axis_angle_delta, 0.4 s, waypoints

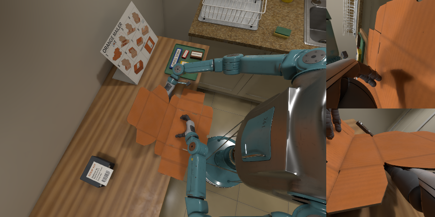R 577 -136 891, 13 31 -94, 34 88 34, 29, tips 56 104 75, 27 143 97, 4 153 102. L 434 -3 916, 63 -6 -78, 4 100 -4, 94, tips 15 8 124, 22 -102 125, 4 -100 125. Base. Camera 398 228 1762, 18 -34 -92, -94 -32 -7

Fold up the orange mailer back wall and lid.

right position: -2.4 0.4 3.4; rotation: -0.32 0.02 0.95 16.8; gripper: 3.0; thumb: 0.1 0.0 0.0; index: 0.0 0.0 0.0; middle: 0.0 -0.1 0.1
left position: -0.1 0.1 -1.1; rotation: 0.01 0.92 0.38 1.1; gripper: 7.9; thumb: 1.1 -1.6 0.3; index: 0.2 0.7 0.2; middle: 0.0 0.0 0.0
base: 0.0 0.0 0.0
